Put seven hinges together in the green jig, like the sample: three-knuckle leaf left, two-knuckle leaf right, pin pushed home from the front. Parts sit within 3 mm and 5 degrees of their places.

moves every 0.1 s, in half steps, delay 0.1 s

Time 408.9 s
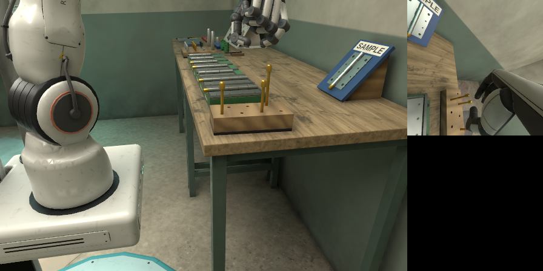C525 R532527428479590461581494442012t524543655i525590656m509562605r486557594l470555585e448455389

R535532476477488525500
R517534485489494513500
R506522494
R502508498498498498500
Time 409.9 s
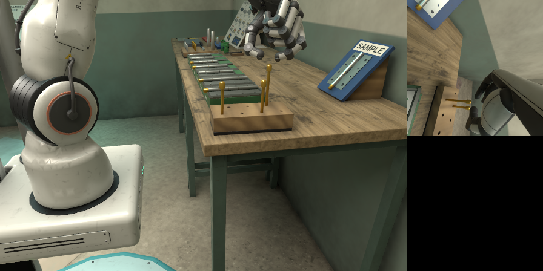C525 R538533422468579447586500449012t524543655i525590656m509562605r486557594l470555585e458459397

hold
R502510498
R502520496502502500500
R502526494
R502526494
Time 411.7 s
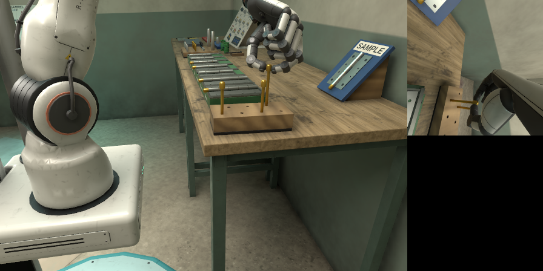C525 R538539421468579448586501448001t524549655i526582657m509562605r486557594l470555585e458459397

Rt501506496i501494496m500500497r500500497l500500497
Rt501511494i502489493m500499495r500500496l501500496
R500498500t502512494i503489493r500500496l501501496
R500492500t501512495i502488495m500500495r500500496l501501496
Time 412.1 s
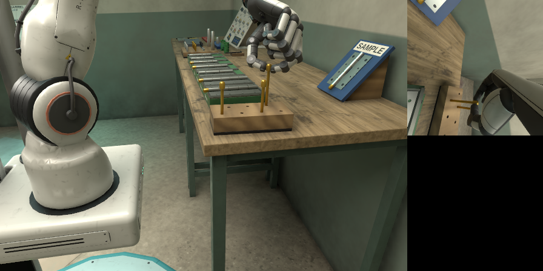C525 R538539421468579448586501448000t524551654i526580656m509562603r486557591l470556582e458459397

R500484500t502512495i502489495m500500495r500500496l501501496
R500478500r500501496
R500482500m500500496r500501496l500501497
Rm500500496r500501496l500501497
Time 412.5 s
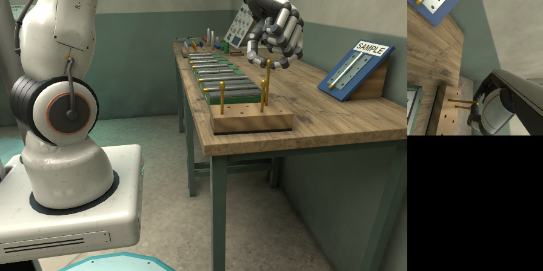C525 R538536421468579448586500448000t524551654i526579656m509561597r486557586l470557577e458459396

R502498500
Rm500501496r499501497l500501497
R500500500
R500492500r499502498l500501498
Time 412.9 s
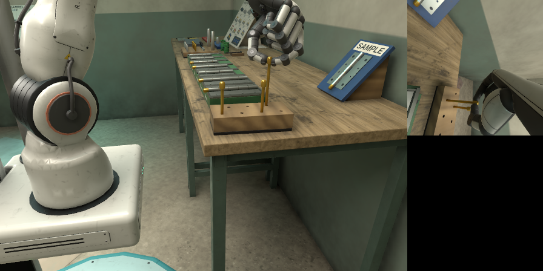C525 R538535420468579448586500448000t524551654i526579656m509562592r486558582l470558574e458459396

R500480500m500502498l500501499
R500468502
R500460502r500502499
R498456502504502496500
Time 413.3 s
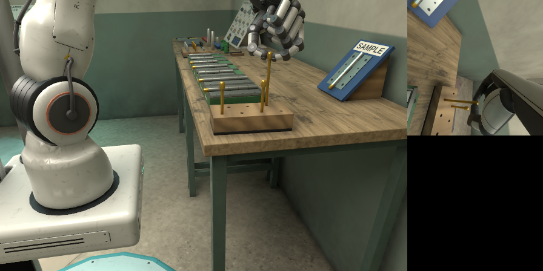C525 R538530421468579448586500448000t524551654i526579656m509564589r486560580l469560572e457458395

R492462506509506487500
R483472511517512475500
R473486516524518463500
R465498522529524452500
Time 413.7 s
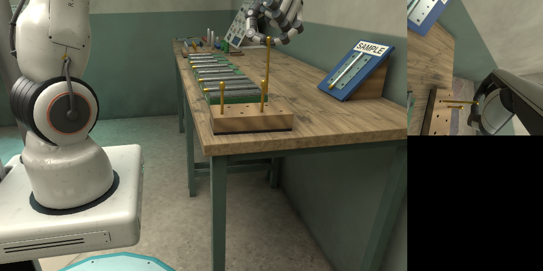C525 R536524422474586455583496444000t524551654i526579656m509564589r486561580l469560572e453456392

R458508528531526450500
R450516537533524450500
R441522547533524450500
R431526558531524452500
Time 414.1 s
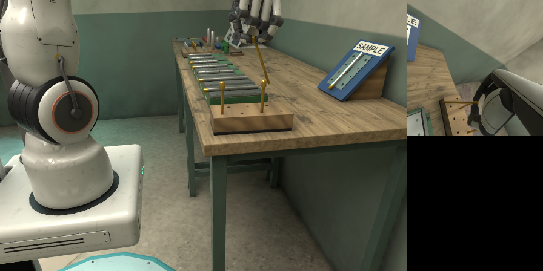C525 R529526429503598479567482428000t524551654i526579656m509564589r486561580l469560572e441453382

R426532564530524456500
R424534568528522460500
R426536570524518467500
R424536574520516473500
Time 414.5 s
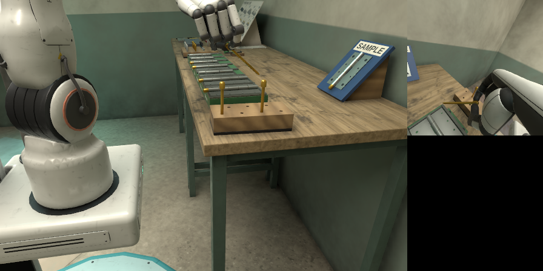C525 R515532444536593497546479414000t524551654i526579656m509564589r486561580l469560572e437452380

R428536572519512477500
R428536572517512479500
R428536572517510479500
R428536574515510481500
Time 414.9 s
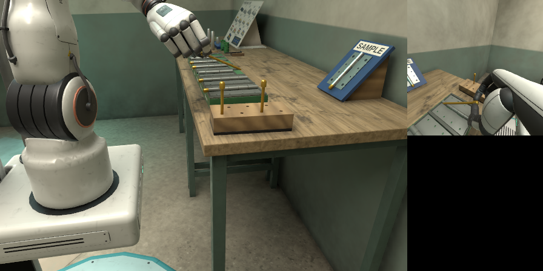C525 R499539460555583504532483407000t524551654i526579656m509564589r486561580l469560572e437455392

R430536572515510483500
R430538574515510483500
R432536572515508483500
R430536574513508483500
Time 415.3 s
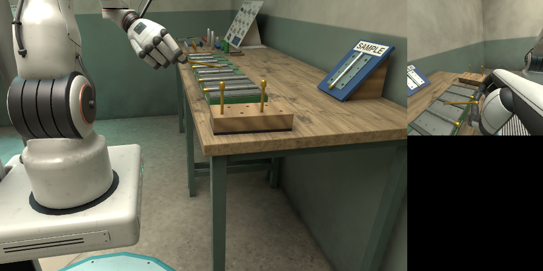C525 R484546476568573507522489403000t524551654i526579656m509564589r486561580l469560572e432461410

R428536574513508483500
R430538574513506483500
R434536574511506485500
R442536569509504487500
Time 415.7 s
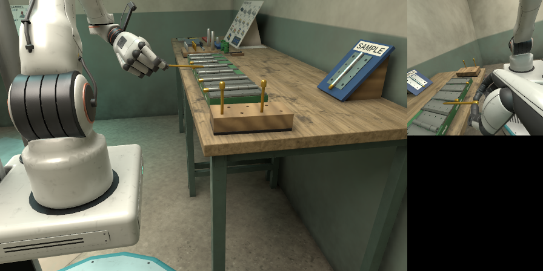C525 R469553492579561508514496401000t524551654i526579656m509564589r486561580l469560572e425473428

R453536563508502492500
R477532545506500496500
R502528530t504513495
R517518513
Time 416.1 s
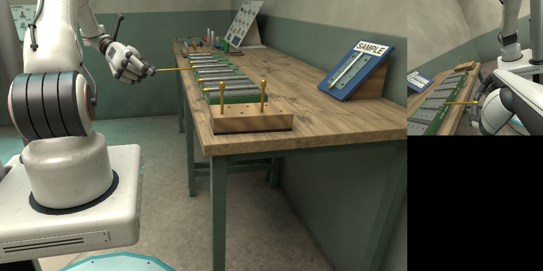C525 R459559505583555508510499400000t524551654i526579656m509564589r486561580l469560572e419487441

hold
hold
R502500500
hold
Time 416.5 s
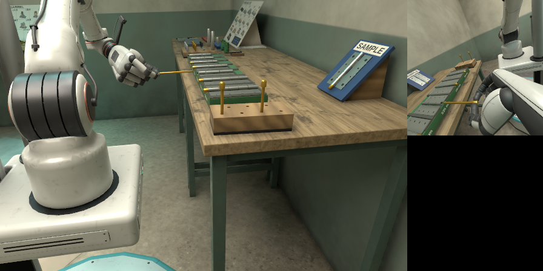C525 R460562507583555509511500401000t524552654i526579656m509564589r486561580l469560572e419488442

hold
hold
R504498498
hold
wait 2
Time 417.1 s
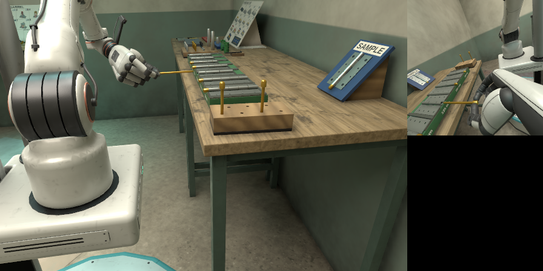C525 R461562507583555509511500401000t524552654i526579656m509564589r486561580l469560572e419488442

R502500498500500498500
hold
hold
hold
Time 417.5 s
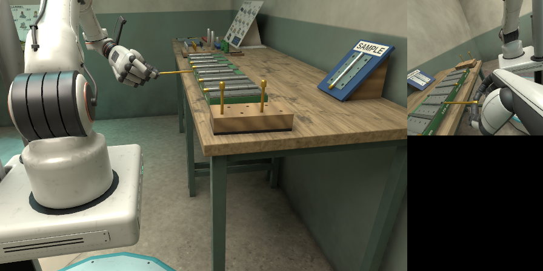C525 R461562506584554509511500401000t524552654i526579656m509564589r486561580l469560572e419488442

hold
R508500502500502502500
R514500503
R516500503
R516502501500500502500
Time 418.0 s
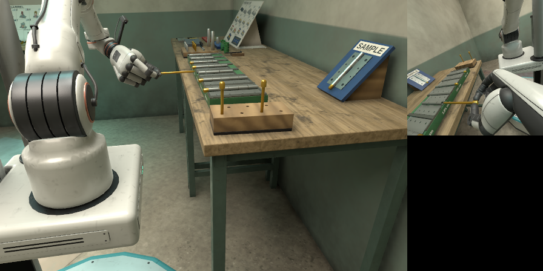C525 R462562507583555508510500401000t524552654i526579656m509564589r486561580l469560572e420489442

R514504499
R514506497
R514506495
R514506495
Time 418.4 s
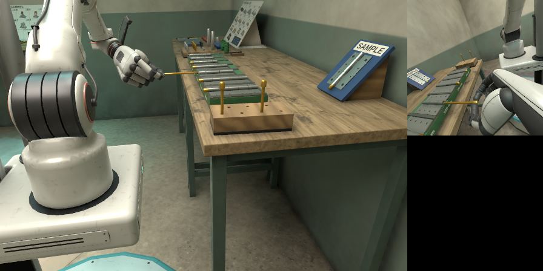C525 R465563507583556508510500400000t524552654i526579656m509564589r486561580l469560572e421489443

R512502499
R510498499
R506498500
hold
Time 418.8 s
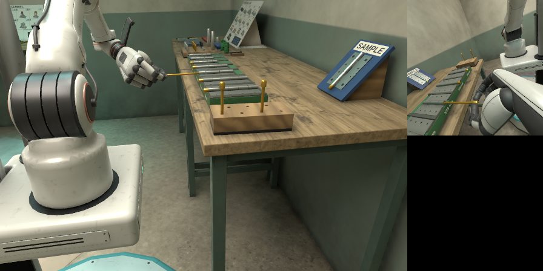C525 R467564507583555508510500400000t524552654i526579656m509564589r486561580l469560572e422489443

hold
hold
R510498501
R518498503
R526500503
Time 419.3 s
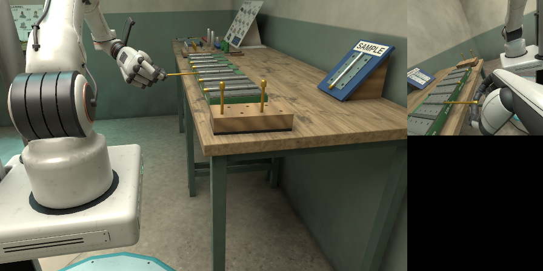C525 R468564507583555508510500400000t524552654i526579656m509564589r486561580l469560572e423489443

R530500502
R536500502
R540500504
R542500506
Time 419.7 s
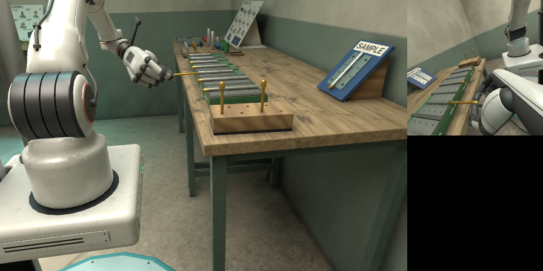C525 R474564508583556508510500400000t524552654i526579656m509564589r486561580l469560572e425489443

R544498505
R544498505
R544500505
R540500504
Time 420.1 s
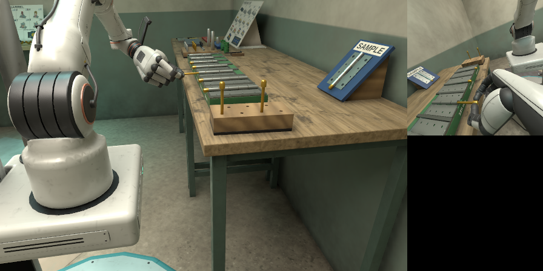C525 R483564509583556508510500400000t524552654i526579656m509564589r486561580l469560572e429489444

R534500504
R530500502
R524500503t502509496i501492496
R516500501t500503499i500497499
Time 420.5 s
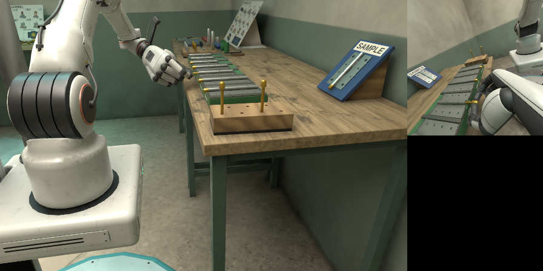C525 R491564510583556508510500400000t525552654i526579656m509564589r486561580l469560572e433490444

Rt500499500i500501500
Rt500499500
R502502498t500498500i500501500
Rt500498500i500502500
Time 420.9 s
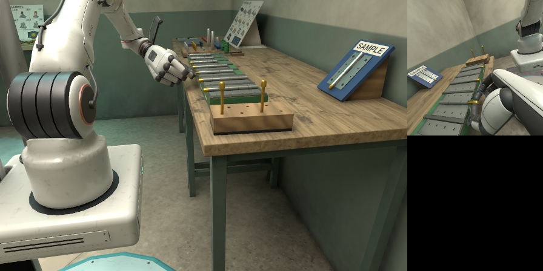C525 R492564511583556508510500401001t524550654i526581656m509564589r486561580l469560572e433490444

Rt500497500i500503500
hold
Rt500499500m500499503r500499502l500499502
Rt500501500i499501500m500499508r500500505
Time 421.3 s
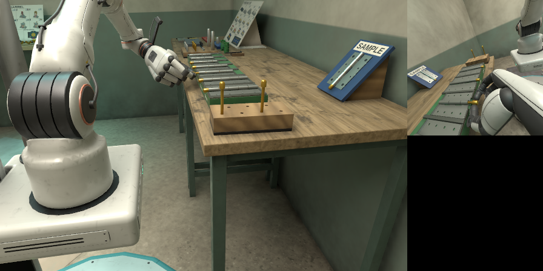C525 R492564511583555508510500401006t524547654i526584656m509564589r486561580l469560572e433490444

R500500500t500499500i499503500m500499508r500497508l501497507
R490500499t500496500i499506500m500500509r500499504l501498504
R478500499m499501505r500496506l501498507
R472500508m499500503r500498507l501499506
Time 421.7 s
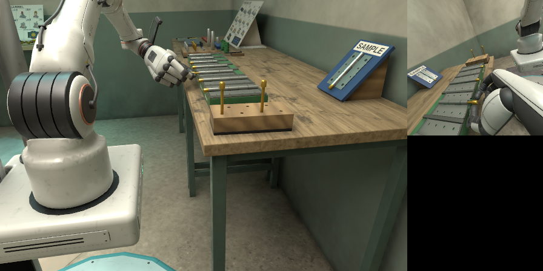C525 R491564511583555508510500401008t524546654i525587656m509563598r486559587l469557578e433490445

R475502517m500500503l501499506
R484504529r500500503
R496504534m500500503
R509502524
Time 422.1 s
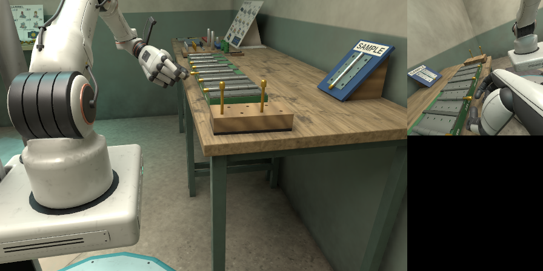C525 R486564514583556508510500400012t524543654i525590657m509563602r486557593l470555584e430494447

R519500509m500499502
R520498503
R518498501
R516498501m500500501
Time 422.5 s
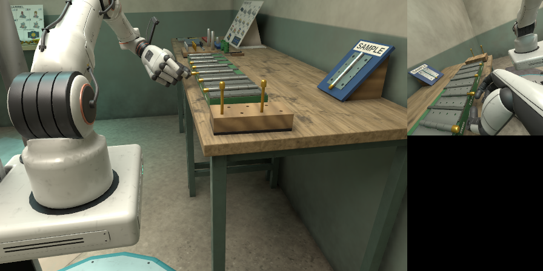C525 R488564518583556508510500400012t524543654i525590657m509562605r486557593l470555584e432498449

R514498501
R512498499
R508498500
R496500498
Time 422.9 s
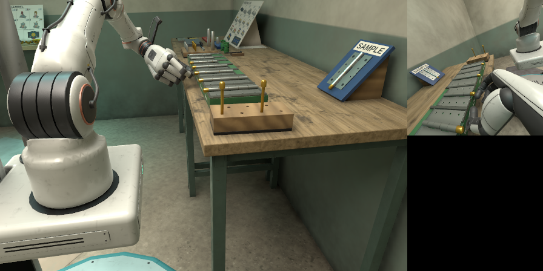C525 R491564518583555508510500400012t524543654i525590657m509562605r486557593l470555584e433498449

R486502497
R488502497
hold
R502500498
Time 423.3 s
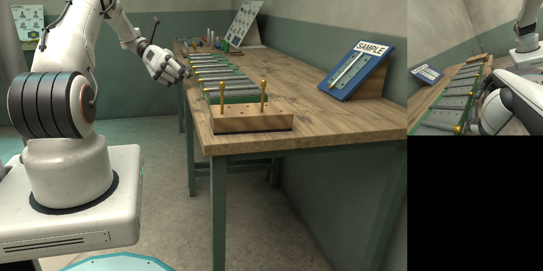C525 R489564518583555508510500401012t524543654i525590657m509562606r486557593l470555584e432497449

hold
R502498498
R500484498
R498472498
R500470500
R506478500
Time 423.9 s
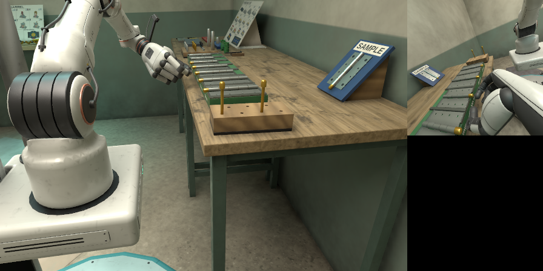C525 R488561518583555509510500401012t524543654i525590657m509562606r486557593l470555584e431496448

R508488500
hold
R502500498
hold
hold
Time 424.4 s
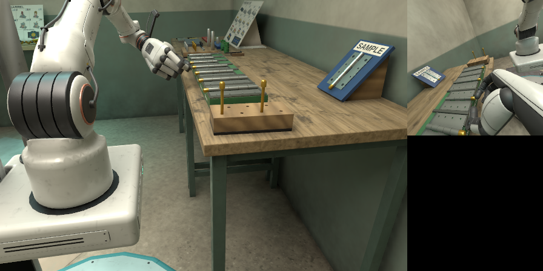C525 R489558518583555508510500401012t524543654i525590657m509562606r486557593l470555584e432495448

hold
B500502500
B499510500
B497522500
B495534501
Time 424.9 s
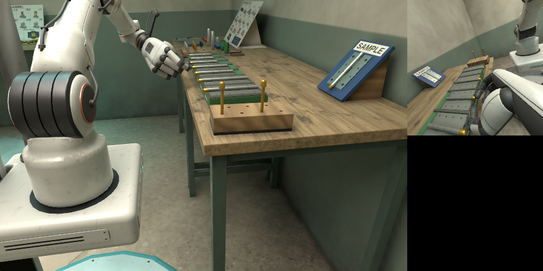C525 R488557520583555509510500400012t524543654i525590657m509562606r486557593l470555584e432495449

B492544502
B491553501
B493559498
B494561498
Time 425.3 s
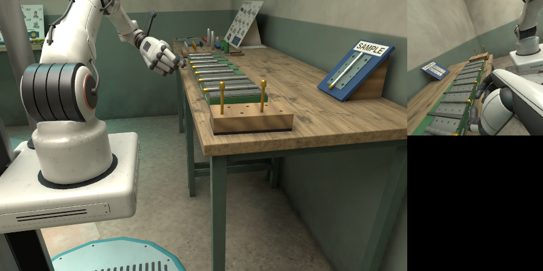C525 R482559541583556508510500401012t524543654i525590657m509562606r486557593l470555584e426496467

B493562499
B493562499
B493562499
B494558500
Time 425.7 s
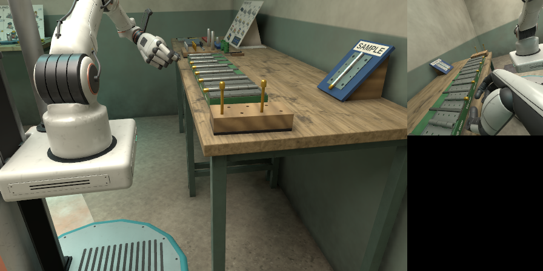C525 R474558570583556508510500401012t524543654i525590657m509562606r486557593l470555584e416495499

B494551500
B495542500
B496532500
B498520500
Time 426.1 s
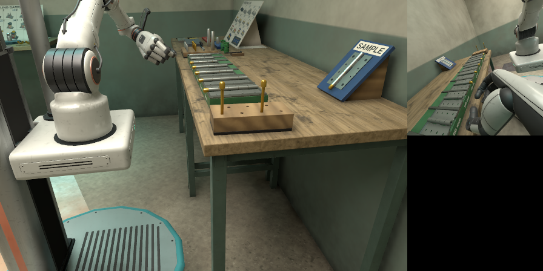C525 R468558589583556508510500400012t524543654i525590657m509562606r486557593l470555584e411494518

B499509500
hold
hold
hold
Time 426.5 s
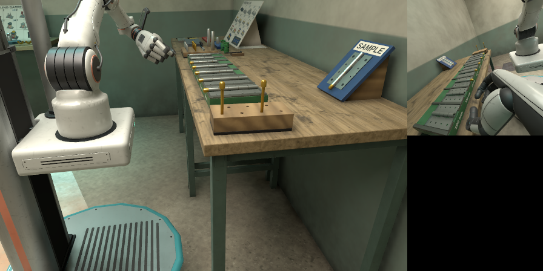C525 R468558590583556508510500400012t524543654i525590657m509562606r486557593l470555584e411494520

hold
R507494478500500506500
R513488451501502512500
R520482427501502518500
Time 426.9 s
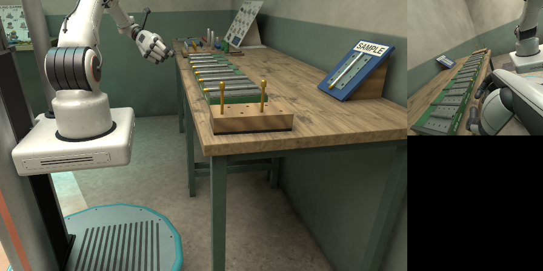C525 R469557586581559508510501400012t524543654i525590657m509562606r486557593l470555584e412489516

R523482413501504524500
R528478400502506528500
R530478396500506530500
R530478394500506530500
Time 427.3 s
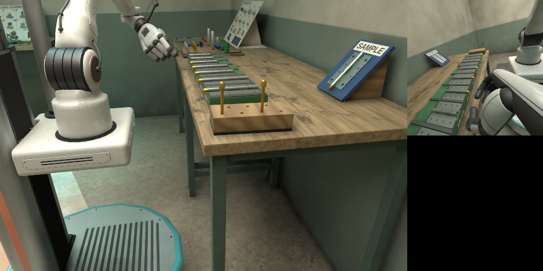C525 R473555568570570508508504400012t524543654i525590657m509562606r486557593l470555584e415475504

R530478394500506530500
R530478392498506530500
R532478390498506530500
R532480390498506530500
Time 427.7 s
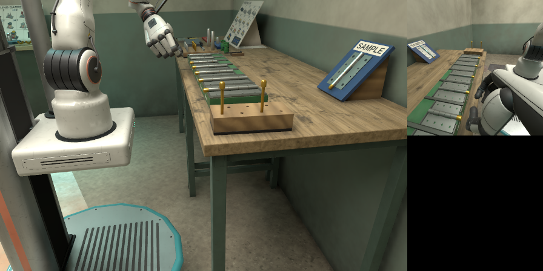C525 R479552546554584507504505400012t524543654i525590657m509562606r486557593l470555584e420461483

R532480392498506528500
R532480392500506528500
R530480394500506528500
R532480392498506528500
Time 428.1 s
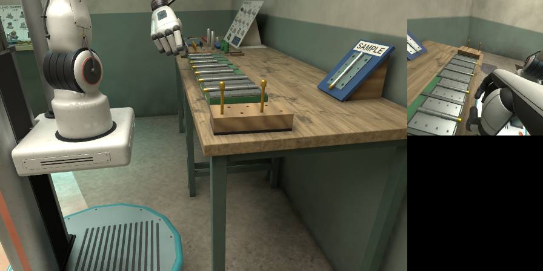C525 R484548523535594507500508400012t524543654i525590657m509562606r486557593l470555584e420454463

R534482392498506528500
R534482394498506528500
R532482394498506528500
R532484392498506528500
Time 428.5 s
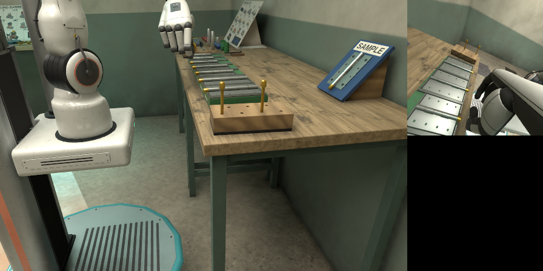C525 R490545500514599507496508400012t524543654i525590657m509562606r486557593l470555584e417452450

R534484390498504528500
R534486392496504528500
R532486392495504526500
R534486390497504526500
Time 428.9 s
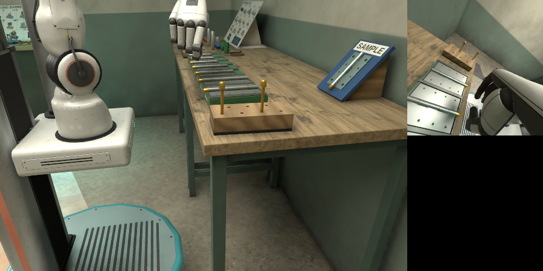C525 R495542477492599508491507401012t524543654i525590657m509562606r486557593l470555584e416452447

R532488392498504528500
R534488390496504528500
R532490392496504528500
R532492392498504528500
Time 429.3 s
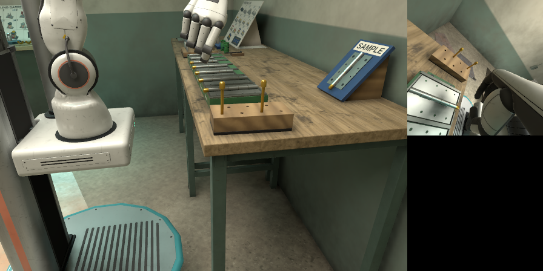C525 R501539453472596509487506401012t524543654i525590657m509562606r486557593l470555584e422453448

R532492390498504528500
R532494388498504528500
R530496392498502528500
R526500400497502526500
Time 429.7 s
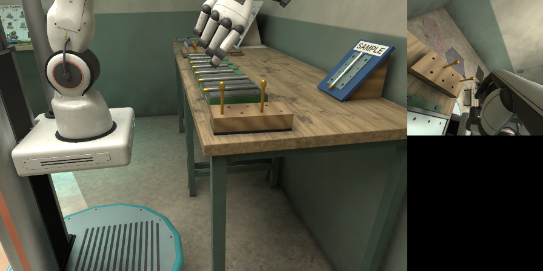C525 R506537430453587511483504402012t524543654i525590657m509562606r486557593l470555584e436455447

R523504411497502522500
R516508433499500516500
R509512453499500512500
R503508476
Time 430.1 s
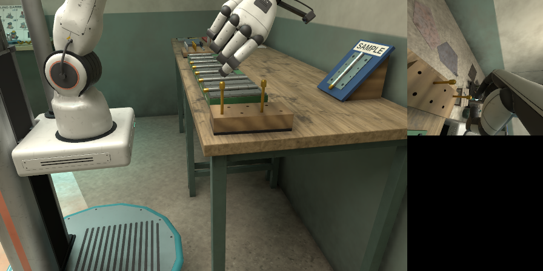C525 R510538414440579513481502402012t524543654i525590657m509562606r486557593l470555584e449460443

R500502492
hold
hold
hold
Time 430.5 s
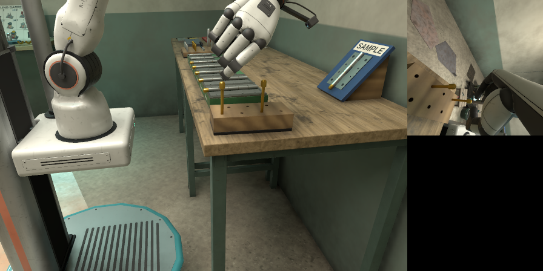C525 R510539412439578512481500402012t524543654i525590657m509562606r486557593l470555584e452461442

hold
R496498500
R494498502
hold
hold
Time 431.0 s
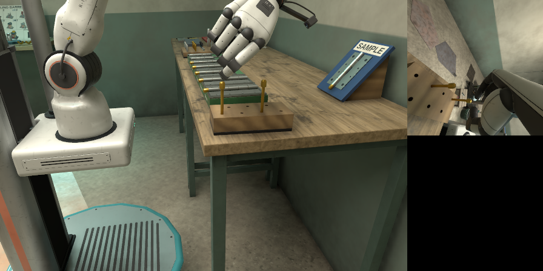C525 R510538412439579512481500402012t524543654i525590657m509562606r486557593l470555584e451461442

hold
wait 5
R496508494
R491518490500502498500
R489524491
